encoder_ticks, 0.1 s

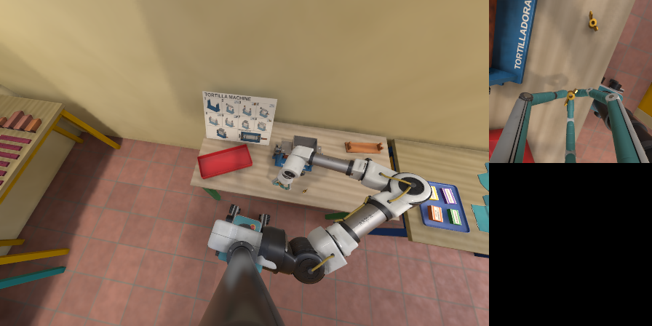R joints 114 43 -121 126 -87 68 83, 363 -122 74, 0 0 -100, -100 10 0, 12, tips 0 -13 199, 12 7 199, -8 5 199. Torso joints 319. Base. Camera 82 8 1019, 34 11 -93, 28 -96 0
3349,2543,667,3478,1057,2824,2995,12,0,-13,199,12,7,199,-8,5,199,319,0,0,2048

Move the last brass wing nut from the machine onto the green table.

3292,2525,637,3466,985,2782,3022,0,0,-6,197,1,0,195,2,0,195,321,0,0,2048
